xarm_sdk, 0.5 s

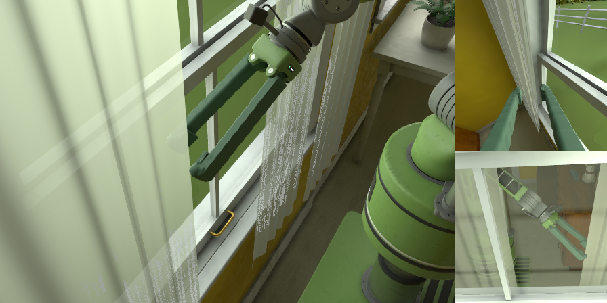R 430 547 1424, 33 72 -62, 91 -42 0, 55. Camera 112 949 1929, 38 -61 -70, -85 -53 0
arm.set_servo_cartesian([429.5, 546.6, 1424.3, -179.9, -52.0, 65.2])
arm.set_gripper_position(332)

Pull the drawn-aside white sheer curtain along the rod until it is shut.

arm.set_servo_cartesian([432.2, 550.9, 1423.0, -180.1, -52.3, 65.2])
arm.set_gripper_position(89)
